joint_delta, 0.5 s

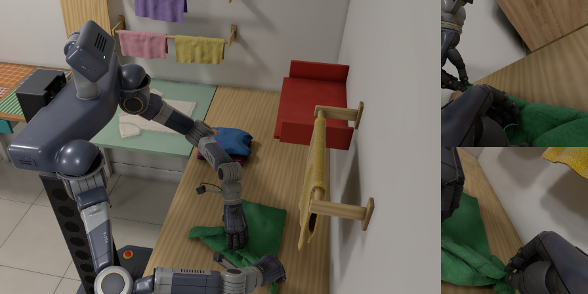R joints 52 64 -85 63 114 -45 -65, 618 -212 862, 21 26 -94, 58 74 34, 0, tips 16 43 125, 22 55 126, 3 51 125, -13 47 121, -28 49 109. L joints 14 50 -70 80 58 -63 -19, 473 -81 836, 0 1 -100, -30 95 1, 40, tips 15 -19 124, 21 -75 125, 4 -74 125, -13 -75 122, -28 -77 109. Torso joints 568. Base. Camera 591 -945 1982, -13 75 -64, 99 17 0

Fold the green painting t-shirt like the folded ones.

Rt504535481i497479490m502491495r500500500l500500500 L504522496524510483526501t500500500i500500500m500500500r500500500l500500500
